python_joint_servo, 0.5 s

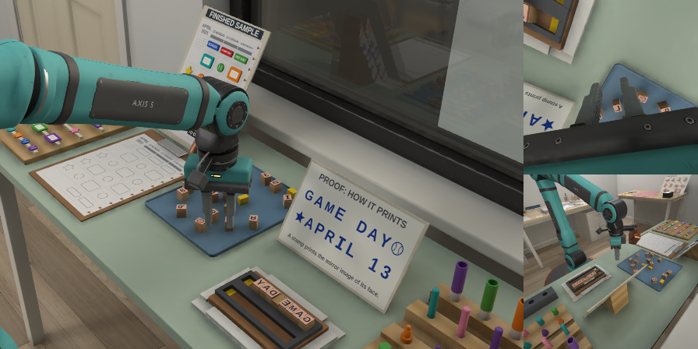R joints 9 -12 126 0 66 -34, 496 -66 823, 0 0 -100, -43 90 0, 28. Camera -314 -647 1536, 72 44 -53, 53 -85 2
arm.servo_j([0.148, -0.211, 2.204, -0.003, 1.147, -0.589])
arm.gripper.move(0.028)

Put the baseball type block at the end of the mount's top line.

arm.servo_j([-0.015, -0.140, 2.197, -0.003, 1.076, 0.054])
